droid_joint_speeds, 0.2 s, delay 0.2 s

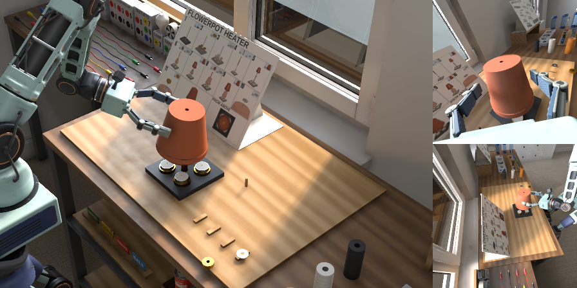R joints -3 47 32 126 -102 89 164, 511 -13 207, 57 -74 -35, -79 -61 0, 123. Torso joints 356. Base. Camera -378 -1082 1217, 55 56 -62, 71 -70 0

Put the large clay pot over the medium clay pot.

[0.40, -0.37, 0.24, 0.00, 0.25, -0.61, -0.45, 0.07, 0.000, 0.000, 0.000, 0.00]
